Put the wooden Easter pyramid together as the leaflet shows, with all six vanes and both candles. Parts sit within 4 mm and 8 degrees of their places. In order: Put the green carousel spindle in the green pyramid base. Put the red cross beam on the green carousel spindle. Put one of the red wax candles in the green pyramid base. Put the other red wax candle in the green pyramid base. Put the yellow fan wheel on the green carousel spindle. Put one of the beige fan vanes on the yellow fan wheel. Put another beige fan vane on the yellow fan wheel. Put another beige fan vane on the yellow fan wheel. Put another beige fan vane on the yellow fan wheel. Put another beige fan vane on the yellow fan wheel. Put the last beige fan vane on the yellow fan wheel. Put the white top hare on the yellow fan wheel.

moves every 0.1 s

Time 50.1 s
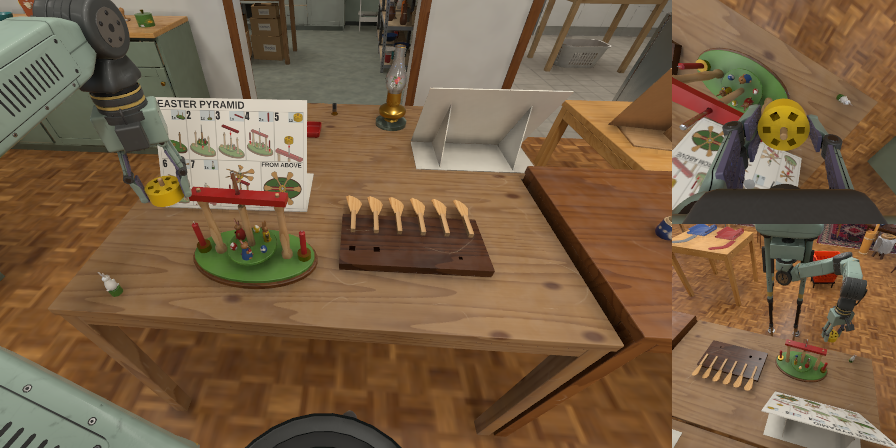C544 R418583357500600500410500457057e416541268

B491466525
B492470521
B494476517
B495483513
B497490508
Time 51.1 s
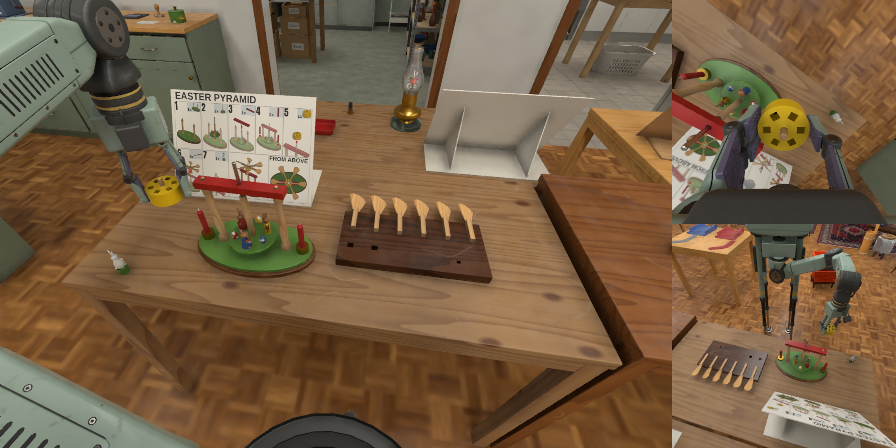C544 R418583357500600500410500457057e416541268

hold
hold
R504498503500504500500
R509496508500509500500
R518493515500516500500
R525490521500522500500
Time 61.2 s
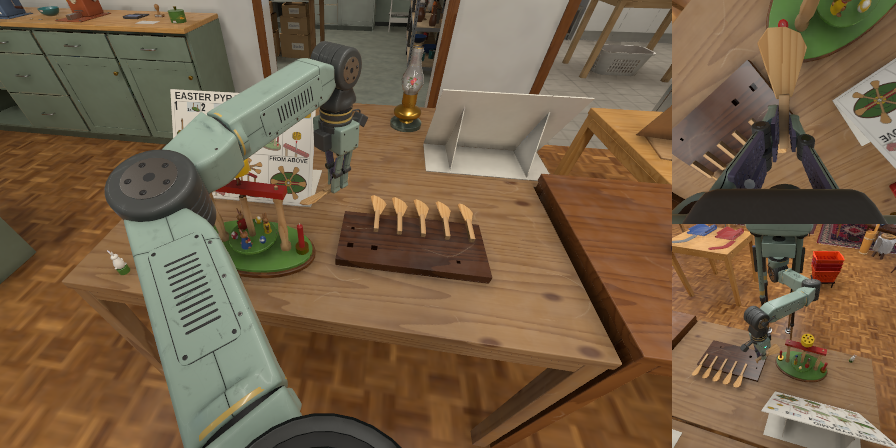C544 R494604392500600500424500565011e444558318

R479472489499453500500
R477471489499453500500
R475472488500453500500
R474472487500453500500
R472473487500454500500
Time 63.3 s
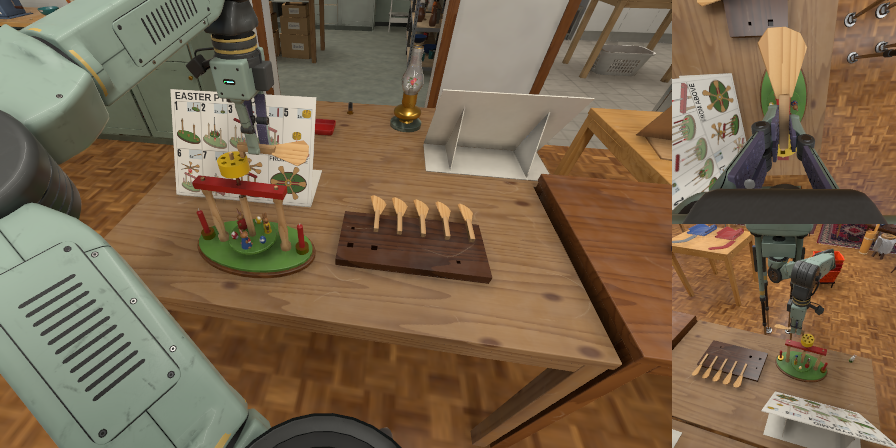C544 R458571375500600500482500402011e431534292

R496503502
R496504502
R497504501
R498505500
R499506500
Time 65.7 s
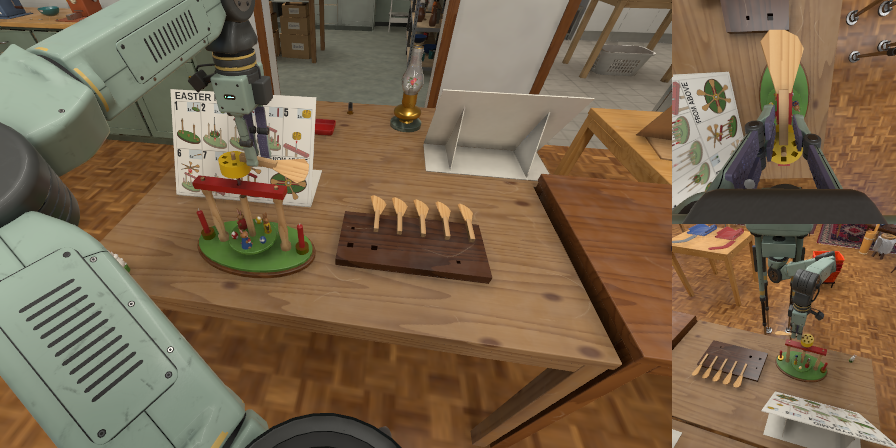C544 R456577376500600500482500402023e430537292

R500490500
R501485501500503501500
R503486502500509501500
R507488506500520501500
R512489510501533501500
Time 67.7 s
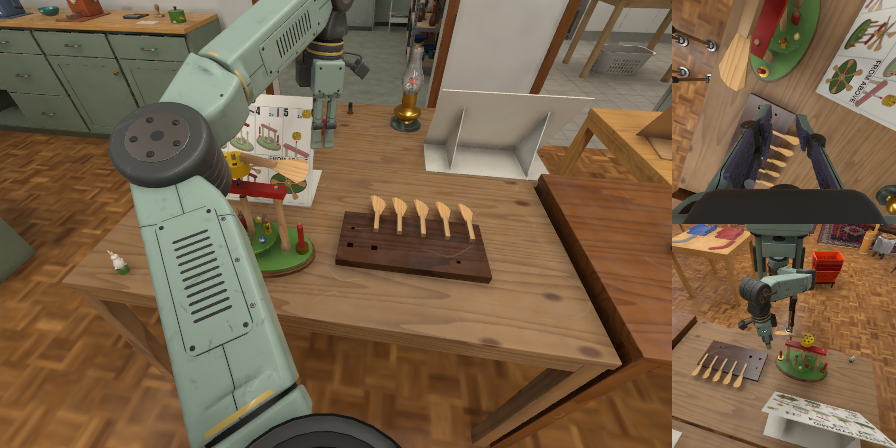C544 R487578393489599497477500597031e454546319

R523530503500546507500
R524533502501546507500
R525535502502546507500
R526539502504547506500
R527542501504547505500
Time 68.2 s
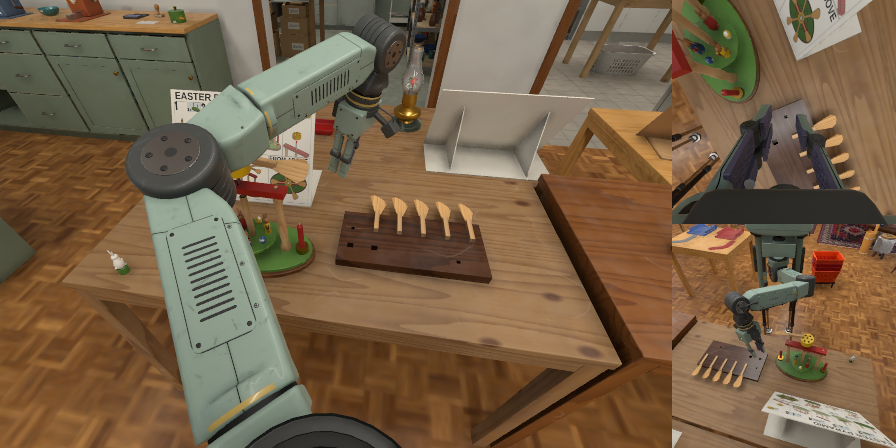C544 R500596395480597514559500581031e452553321

R529544500504547504500e487526500
R532546500505547502500
R531545500504545501500
R529543499503543500500
R524535499502535500500
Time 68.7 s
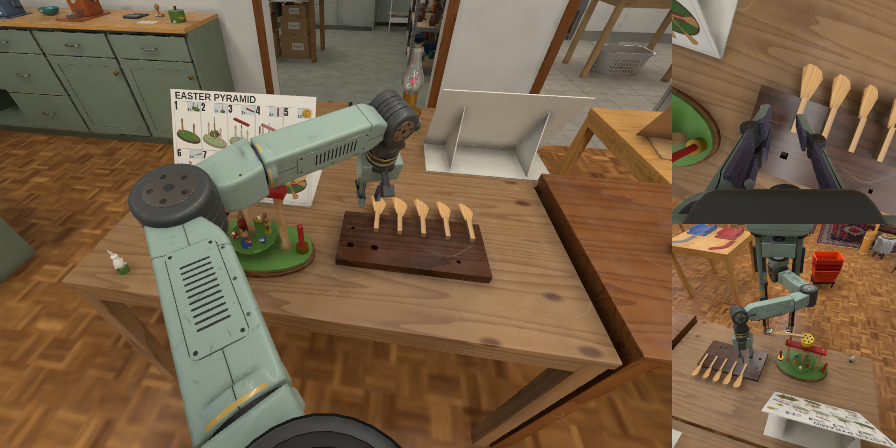C544 R516619395496594532599501511031e446567321

R516525499502524499500
R508514499501513499500
R503506500500506499500
R502501500500502500500
R500500500
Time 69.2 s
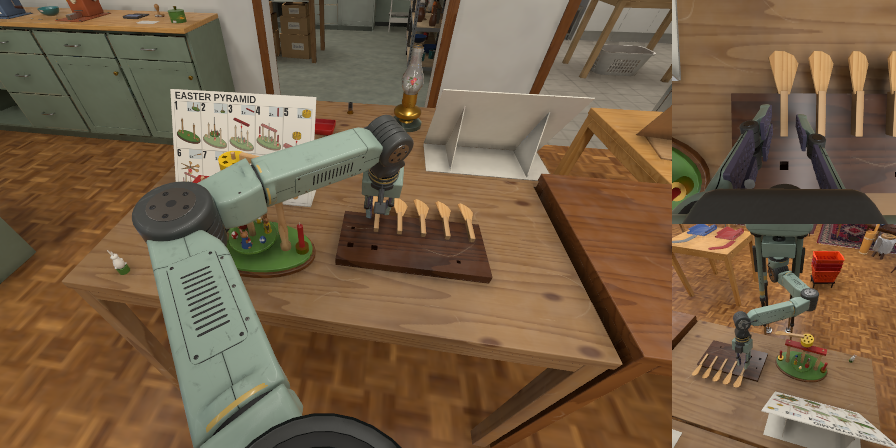C544 R521627394505594534599500486031e445572321

hold
hold
hold
hold
R501500500e501486499
Re502471497
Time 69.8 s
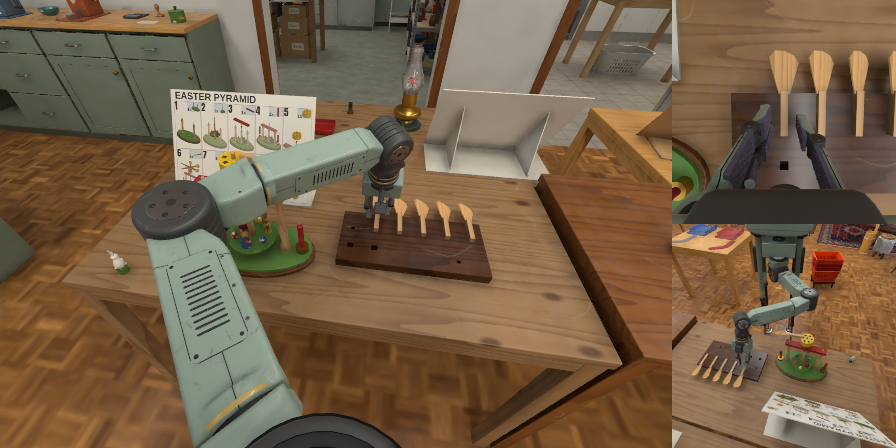C544 R521627394505594534599500486031e445570321

Re504464496
Re506463495
Re509463495
Re511465495
Re512466494
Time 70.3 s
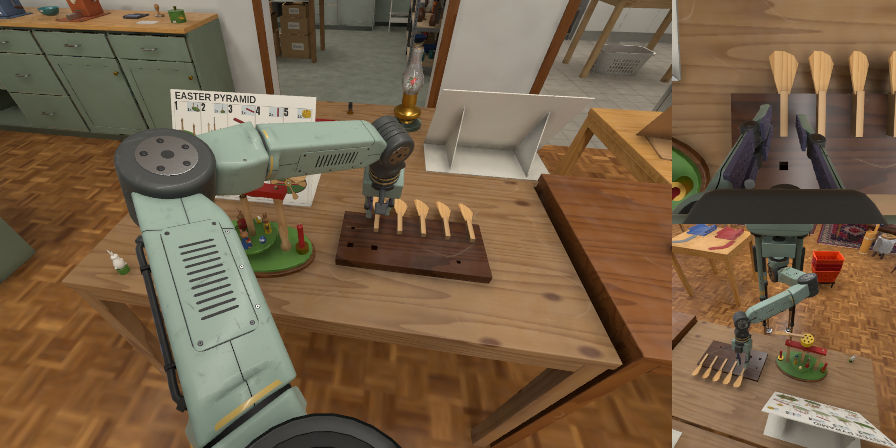C544 R521627394504594534599500486031e449551318

Re513471495
hold
hold
hold
hold
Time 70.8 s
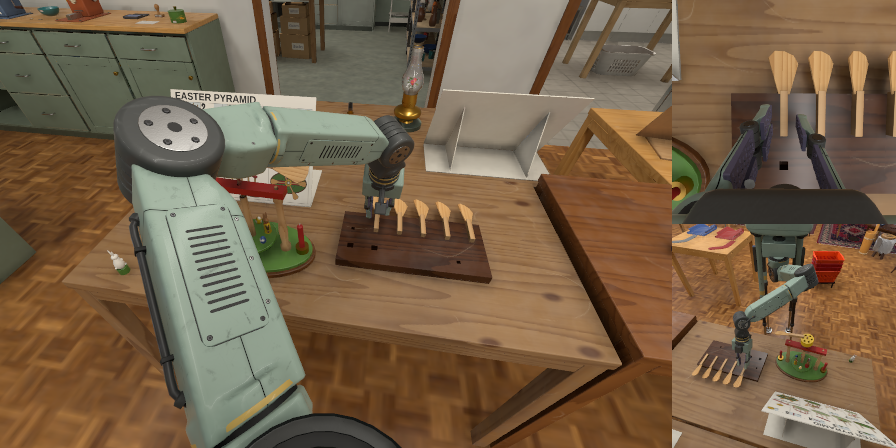C544 R521627394505594534599500486031e452544317

R500505502500500500496
R500510503e499510504
R501515505500499500500e498519507
R501518507
R501516506
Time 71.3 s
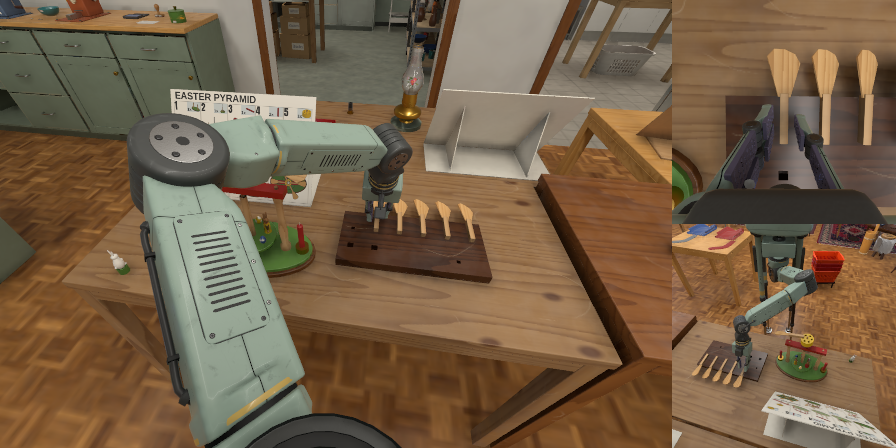C544 R522633396504594534599500487027e452550320

R501512504500500500474
R500505502
hold
R500500500
hold
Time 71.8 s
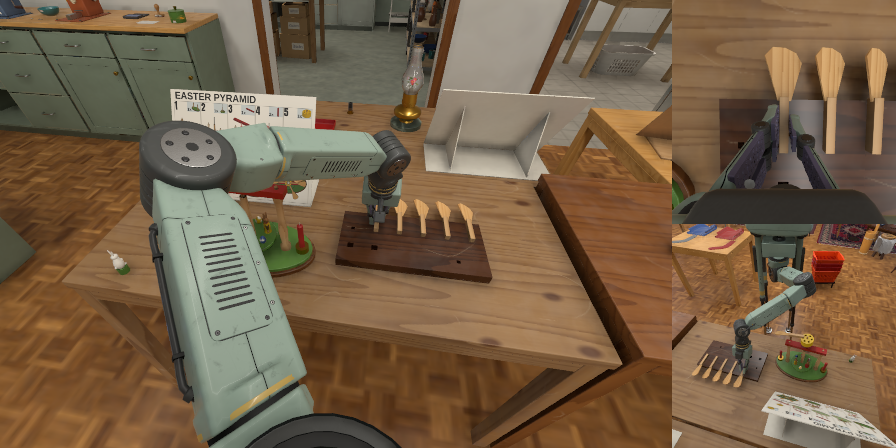C544 R522636397504594534599500487012e453552321

hold
R500499500
R500493500
R500485500
R498474499500499500500e493499496
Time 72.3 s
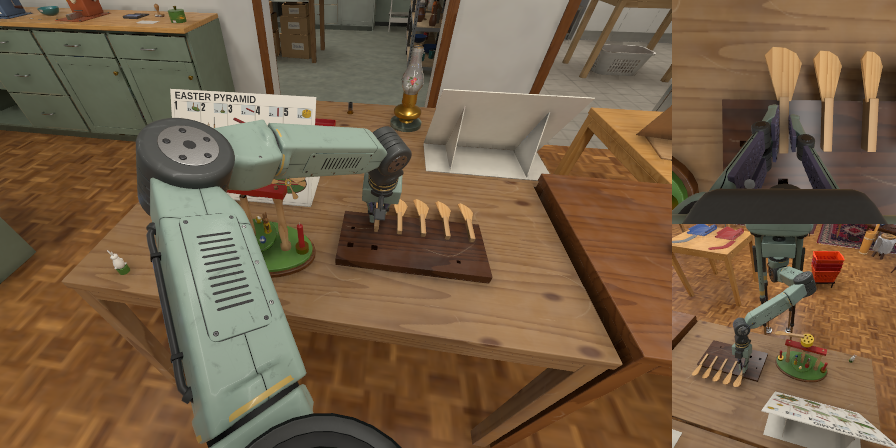C544 R522633397504594534599500487011e453550320

R494465499500497500500e489501494
R483454499500492500500e484499490
R471448499500487500500e481500488
R461448498499482500500e481498487
R454450498499478500500e483496486
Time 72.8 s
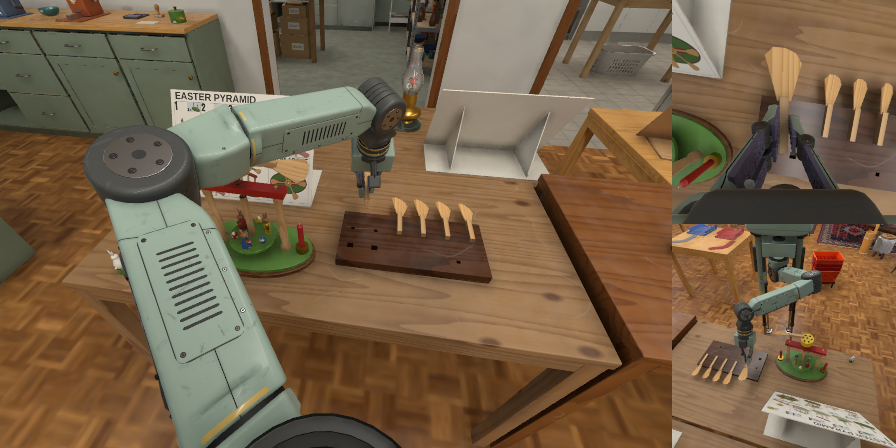C544 R510609396499594534600500505011e444550315

R452452499498476500500e488493488
R450454500497475500500e492494491
R448455501496473500500e497488492
R448457502496472499500
R447457503496470498500
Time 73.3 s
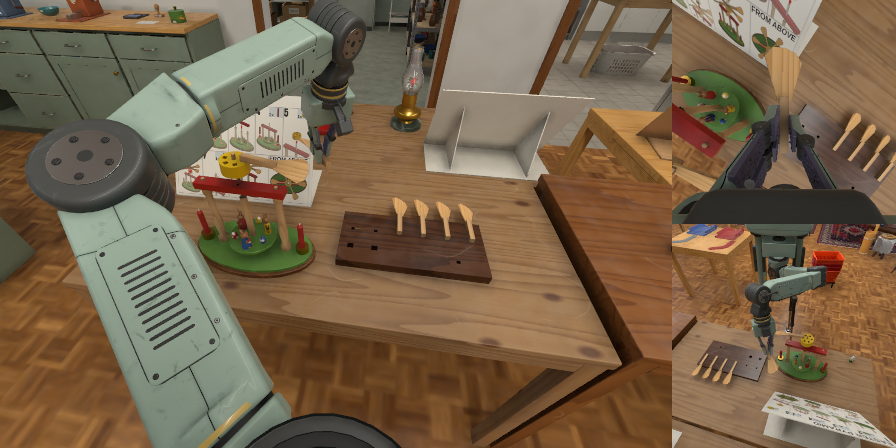C544 R484585396486596526587499549011e440545309

R444460501496469498500
R442467496497469499500
R439474490499469500500
R437484483501471502500
R437492478502473504500
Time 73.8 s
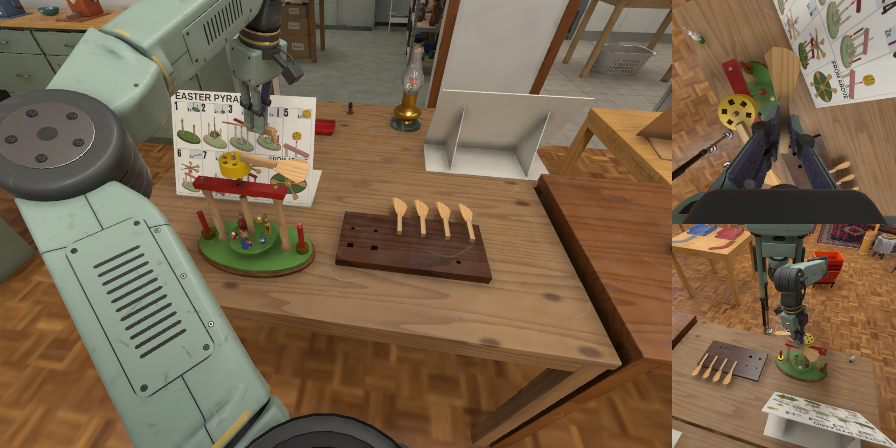C544 R453569392478597512548500588011e439537303

R442499475502476506500
R452502475502481506500
R468504482501488505500
R479503488500493503500
R491502495500497502500
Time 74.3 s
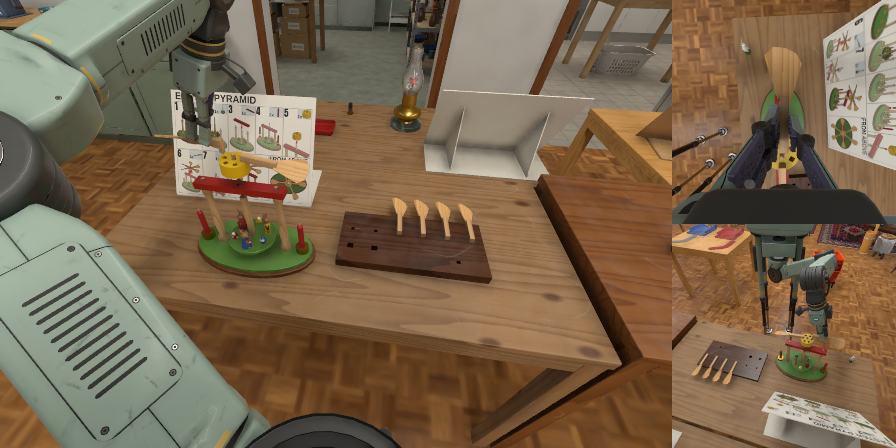C544 R431569381467594507520500598011e431535292

R497501498
hold
R500500500
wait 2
R501500500
R502501500500499500500
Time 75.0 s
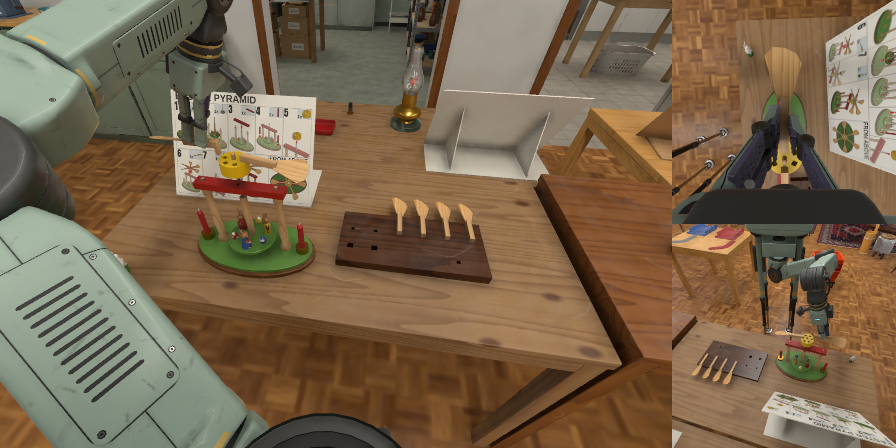C544 R430569381466594507519500598011e431535292

R504501500
R505502499
R504502499
R503503499
R502504500
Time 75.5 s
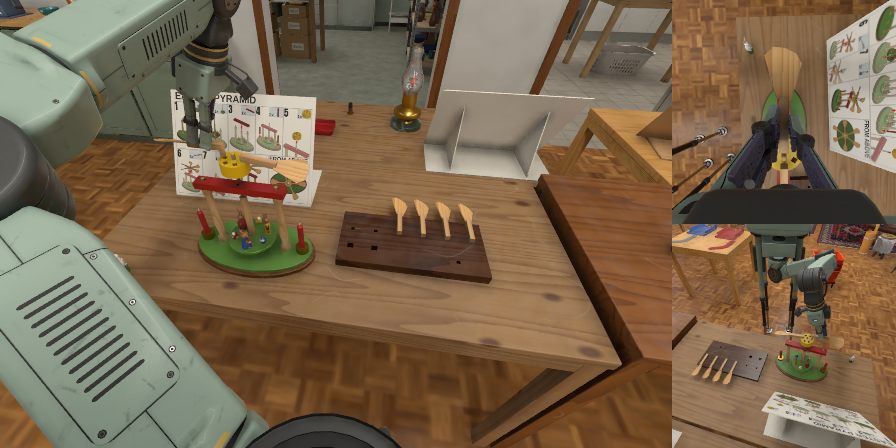C544 R432571380466594506518500598011e431535292

R501505500
R500506500
R499506500
R499505500
R499505500
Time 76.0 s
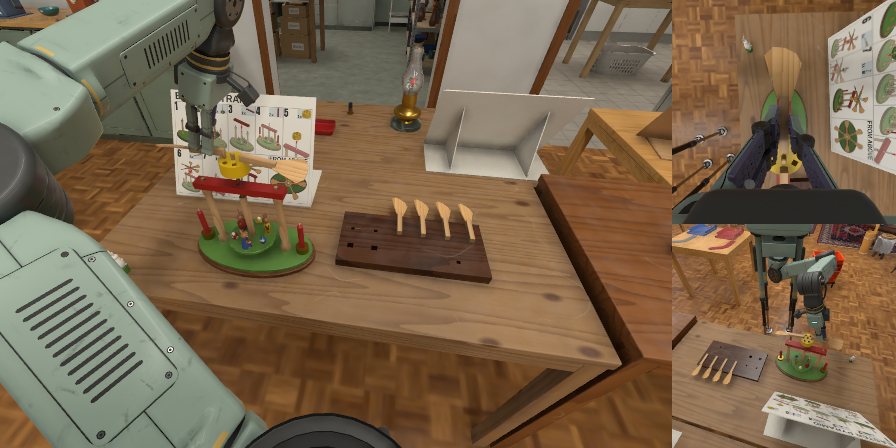C544 R432574380466594506518500598011e430536291

R500505500
R500505500
R500503500
hold
R500500500
hold
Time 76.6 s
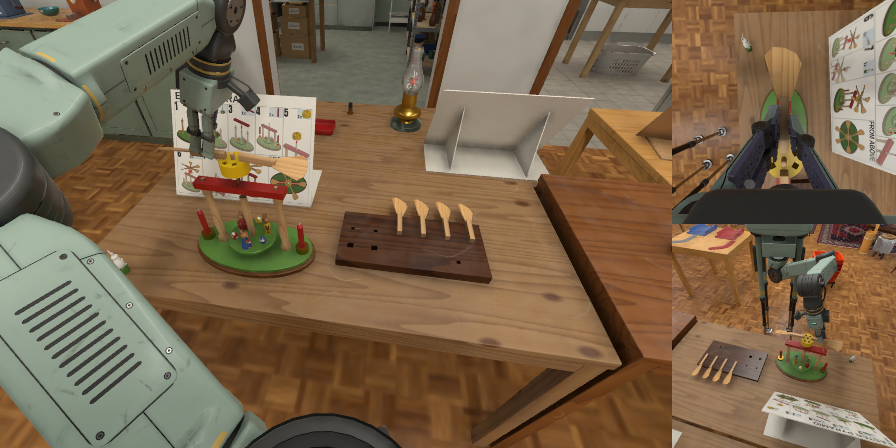C544 R432575380466594506518500598011e429537291

hold
R500500500500500500511
hold
hold
hold
hold
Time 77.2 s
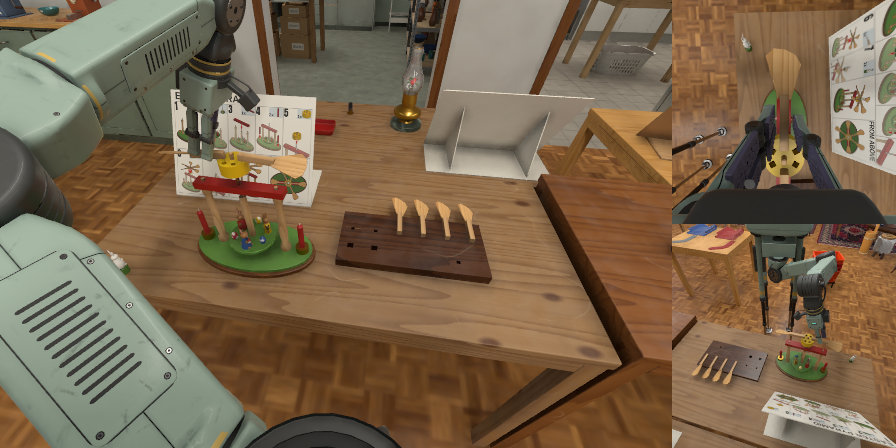C544 R432575380466594506518500598023e429537291

hold
R501497500
R503491499
R507487500500501499500
R510487503500502499500
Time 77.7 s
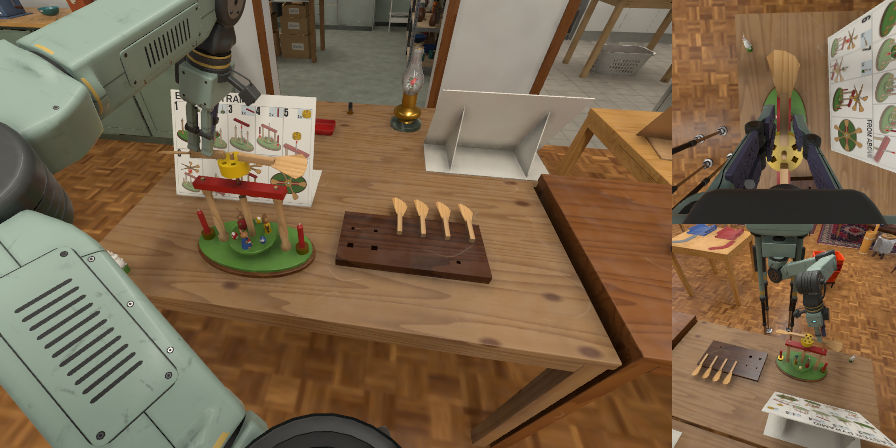C544 R433572380467594507518500598023e430535292

R518491508499506498500
R530494515498512496500
R544498521498518495500
R555503525497523493500
R559510524497526493508
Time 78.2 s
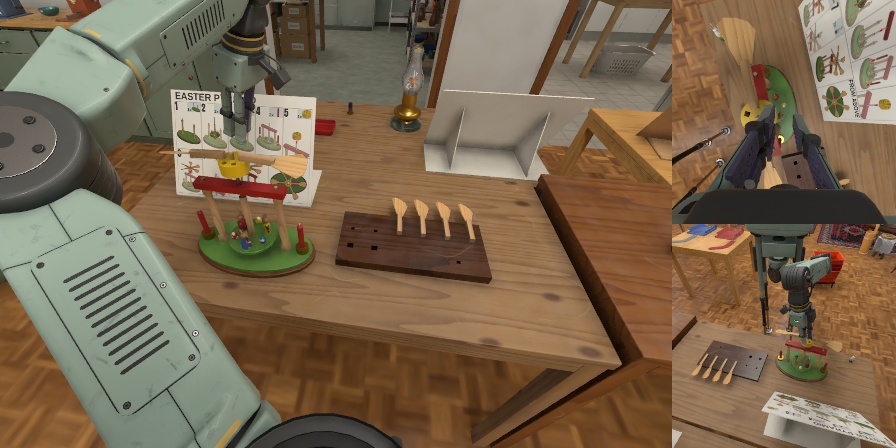C544 R451570389476597510542501591023e437537301

R560517520497529494500
R560525513497529495500
R557531507497528497500
R554535503499527498500
R554539500500526499500
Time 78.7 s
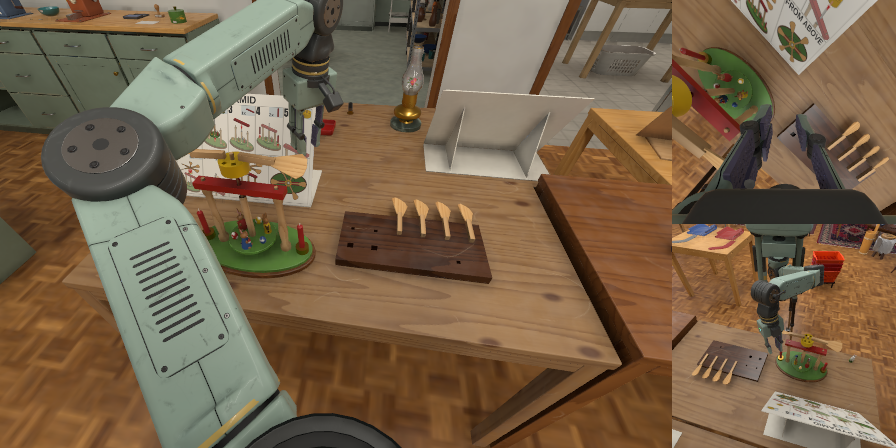C544 R482583396490599514582501558031e444545312

R553540498502523500500
R552541497503522501500
R551541496504522501500
R550542495505521501500
R550542495506520500500
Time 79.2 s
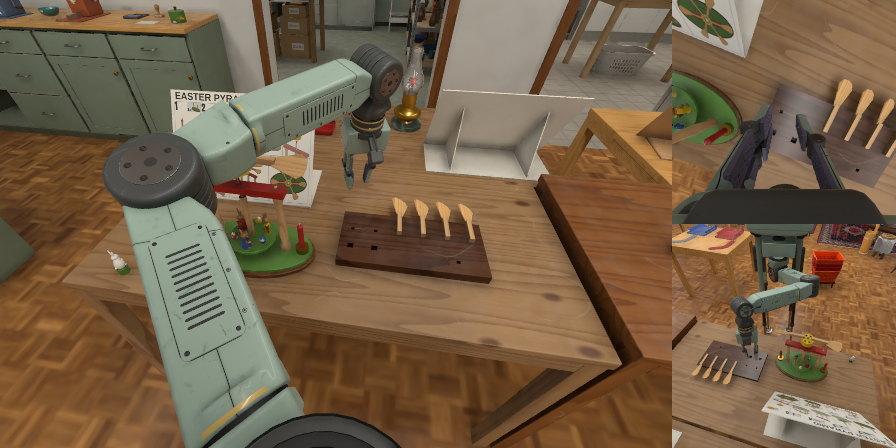C544 R510605394495597522598501520031e448555319

R550542495506519500500
R547538496506517499500
R542535496506516499500
R532527497505512499500
R521517498503507499500
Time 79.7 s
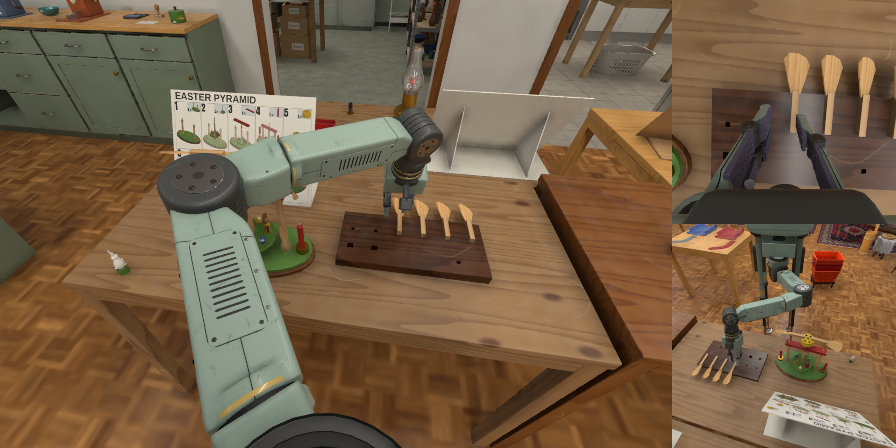C544 R533625392503595532599500490031e454564325

R510509499502504500500e503509503
R505504499
hold
hold
hold
hold
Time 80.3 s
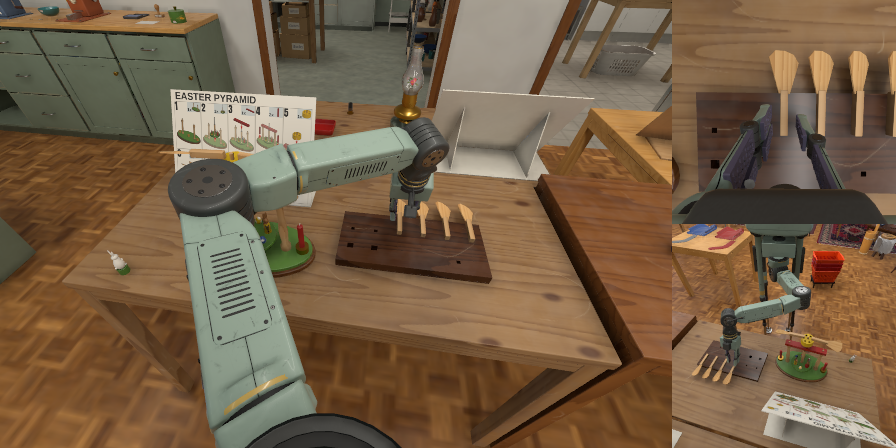C544 R536627392504594534599500486031e455567326

hold
R500505502500501500496
R500511504
R501516505
R501518506
R501516506
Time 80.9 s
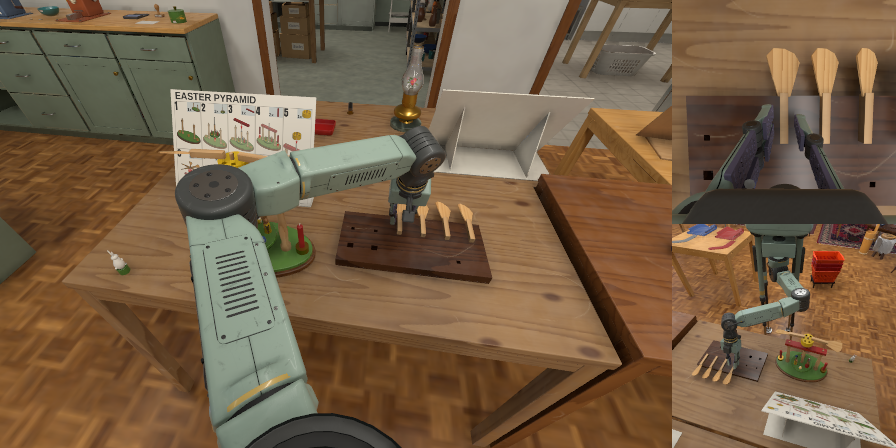C544 R536633394505594534599500485027e456570327

R501512505500500500474
hold
R500502500
hold
hold
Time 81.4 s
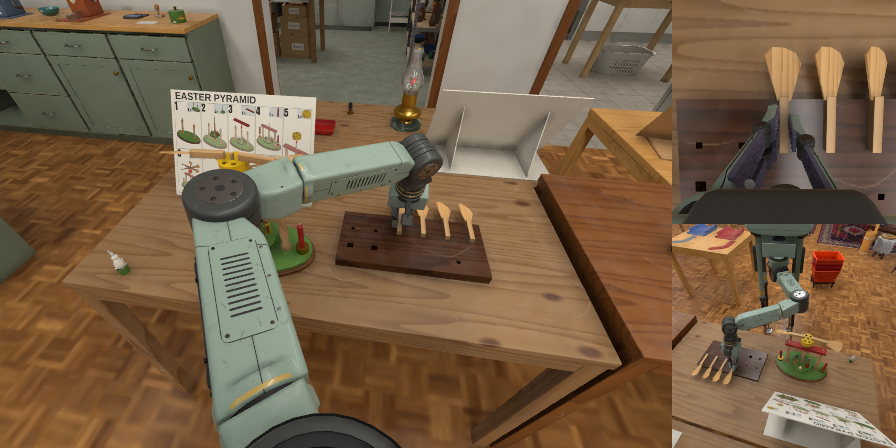C544 R536636395505594534599500485012e457571327

hold
R500499500
R500493500
R500486500500499499500
R499481500500495500500
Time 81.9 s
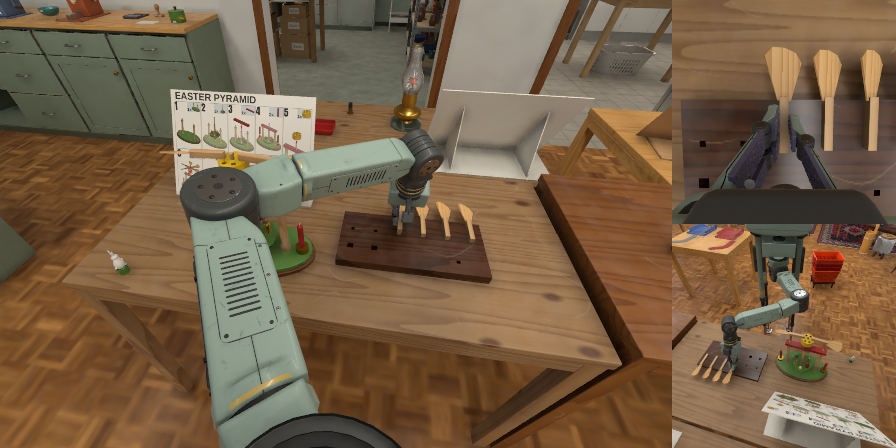C544 R536633395505594534599500486011e456570327

R498480500499488500500
R497481500498476500500
R494483499497464500500
R492485499496457500500
R490486499496454499500
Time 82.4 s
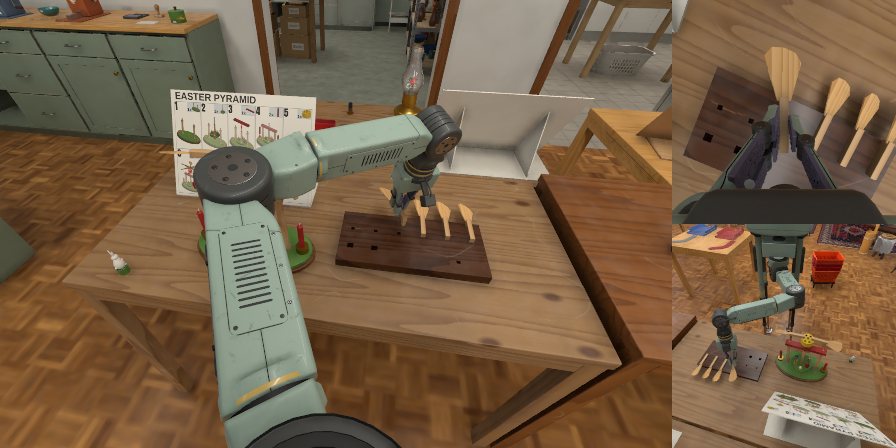C544 R534624395490595528594500535011e464563329

R490486499497453499500
R490486498498454499500
R489485498499453498500
R488485499499452498500
R487485499499453498500
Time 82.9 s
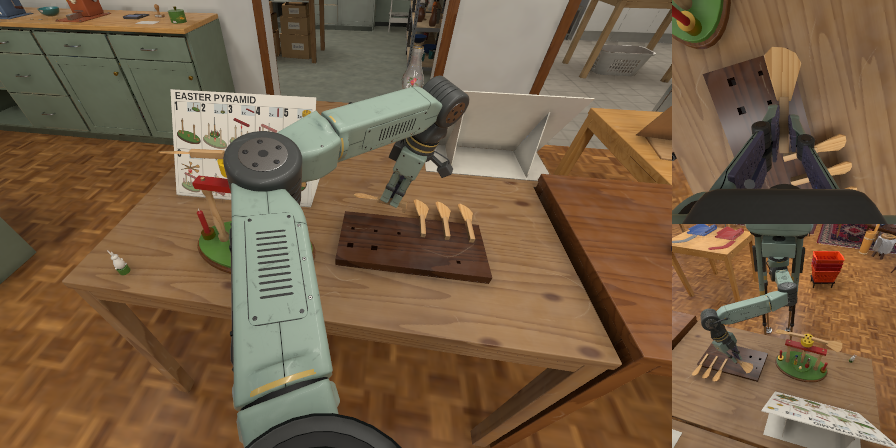C544 R528616394477597508533500594011e473559331

R486485499500453499500
R485483499500453499500e506488498
R483482499500453500500e504487497
R481480499500453500500
R479480499500452501500
